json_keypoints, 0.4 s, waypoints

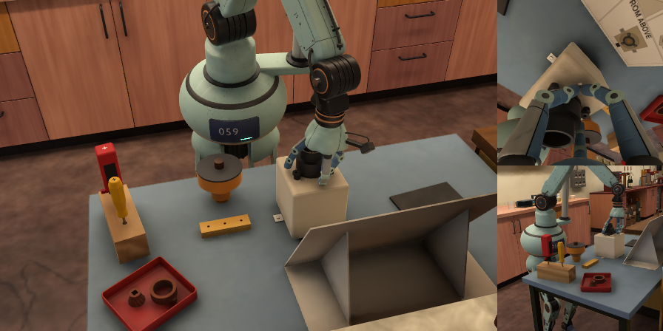R 431 190 158, -3 -5 -100, 45 -89 3, 52, tips 0 -10 147, 9 5 146, -71 41 147. Base. Camera 1325 11 886, -79 2 -61, 4 100 -3
{"arm": {"points": [434.5, 195.6, 278.0, 414.8, 222.2, 157.2, 447.2, 157.7, 159.3], "thumb": [0.0, -9.8, 146.6], "index": [9.1, 5.0, 146.4], "middle": [-71.0, 41.2, 146.9]}, "base": [0.0, 0.0, 0.000]}

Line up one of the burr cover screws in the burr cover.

{"arm": {"points": [433.8, 193.7, 276.2, 414.6, 219.7, 155.4, 446.2, 156.6, 157.4], "thumb": [0.0, -8.4, 146.6], "index": [7.4, 3.7, 146.1], "middle": [-70.9, 41.2, 146.9]}, "base": [-0.1, 0.2, 0.000]}
